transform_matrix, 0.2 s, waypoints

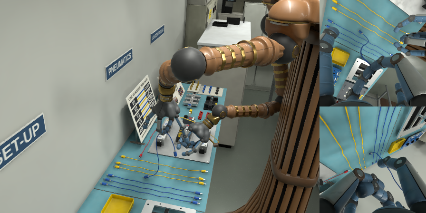R 459 136 166, 59 46 -67, 53 41 74, 0, tips 0 23 142, 30 0 179, 0 -22 105, -30 0 179. L 534 231 313, 0 0 -100, -27 -96 0, 0, tips 0 7 163, 115 0 177, 0 -8 163, -116 0 177. Base. Camera 253 1446 1071, 22 -87 -44, -97 -26 2
right matrix: -0.616 0.527 0.586 0.459 0.788 0.415 0.455 0.136 -0.003 0.742 -0.671 0.166; gripper: 0.000; thumb: 0.000 0.023 0.142; index: 0.030 0.000 0.179; middle: 0.000 -0.022 0.105; ring: -0.030 0.000 0.179
left matrix: 0.963 -0.268 0.003 0.534 -0.268 -0.963 -0.002 0.231 0.003 0.001 -1.000 0.313; gripper: 0.000; thumb: 0.000 0.007 0.163; index: 0.115 0.000 0.177; middle: 0.000 -0.008 0.163; ring: -0.116 0.000 0.177
base: 0.000 0.000 0.000

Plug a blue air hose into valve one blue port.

right matrix: -0.635 0.516 0.575 0.498 0.772 0.427 0.470 0.170 -0.003 0.743 -0.669 0.100; thumb: 0.000 0.037 0.119; middle: 0.000 -0.025 0.110; ring: -0.029 0.001 0.179
left matrix: 0.962 -0.272 0.000 0.539 -0.272 -0.962 -0.002 0.231 0.001 0.002 -1.000 0.345; thumb: 0.000 -0.013 0.144; index: 0.116 0.000 0.177; middle: 0.000 0.021 0.133; ring: -0.116 0.000 0.176
